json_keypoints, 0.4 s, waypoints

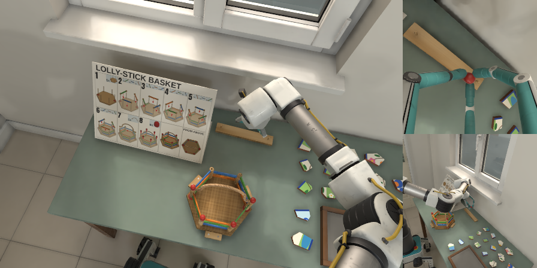R 675 -121 132, 45 -9 -89, 26 -94 22, 13, tips 0 -12 199, 10 6 199, -12 7 199. Base. Camera 115 -75 972, 46 12 -88, 36 -93 6
{"arm": {"points": [621.7, -110.6, 238.7, 671.1, -105.9, 128.3, 679.5, -136.5, 135.5], "thumb": [0.0, -12.3, 198.5], "index": [10.1, 5.6, 199.3], "middle": [-12.4, 7.3, 199.0]}, "base": [0.0, 0.0, 0.000]}

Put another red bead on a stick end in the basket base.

{"arm": {"points": [616.4, -116.6, 244.6, 663.6, -136.7, 135.6, 661.6, -156.0, 140.2], "thumb": [0.0, -5.3, 196.6], "index": [-1.0, 0.5, 195.3], "middle": [-2.3, 2.2, 194.9]}, "base": [0.1, 0.1, 0.000]}
